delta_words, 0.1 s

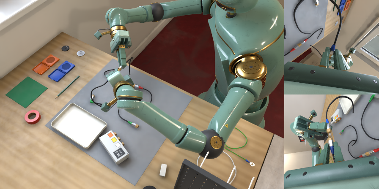R -76 722 689, 14 40 -91, -38 87 32, 13. L -107 723 627, -34 43 84, -43 -86 27, 13. Camera 885, 0 80 60, 100 0 0

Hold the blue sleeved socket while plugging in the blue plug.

R right 0 tipaway 0 close 13 L right 0 tipaway 0 close 13
